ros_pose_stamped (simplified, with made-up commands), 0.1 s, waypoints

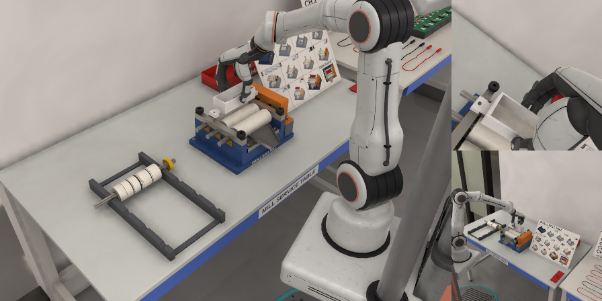R 565 -273 986, 0 1 -100, 97 -25 0, 50, tips 20 31 176, 33 102 178, 8 102 178, -14 60 80, -31 59 73. Base. Camera -41 831 1762, 39 -67 -63, -87 -50 0
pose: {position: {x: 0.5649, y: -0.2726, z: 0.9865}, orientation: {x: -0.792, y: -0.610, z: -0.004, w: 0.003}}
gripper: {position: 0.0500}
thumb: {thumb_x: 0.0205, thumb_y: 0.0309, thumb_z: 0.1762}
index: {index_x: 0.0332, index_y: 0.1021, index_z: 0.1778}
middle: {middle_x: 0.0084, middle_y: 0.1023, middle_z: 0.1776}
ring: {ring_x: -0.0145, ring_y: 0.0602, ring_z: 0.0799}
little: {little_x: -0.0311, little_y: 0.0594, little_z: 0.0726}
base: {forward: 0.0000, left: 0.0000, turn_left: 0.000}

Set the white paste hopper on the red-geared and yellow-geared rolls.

pose: {position: {x: 0.5650, y: -0.2723, z: 0.9798}, orientation: {x: -0.793, y: -0.609, z: -0.004, w: -0.002}}
gripper: {position: 0.0359}
thumb: {thumb_x: 0.0233, thumb_y: 0.0595, thumb_z: 0.1693}
index: {index_x: 0.0318, index_y: 0.0874, index_z: 0.1747}
middle: {middle_x: 0.0081, middle_y: 0.0886, middle_z: 0.1736}
ring: {ring_x: -0.0148, ring_y: 0.0606, ring_z: 0.0795}
little: {little_x: -0.0304, little_y: 0.0593, little_z: 0.0725}
base: {forward: -0.0004, left: -0.0005, turn_left: 0.000}
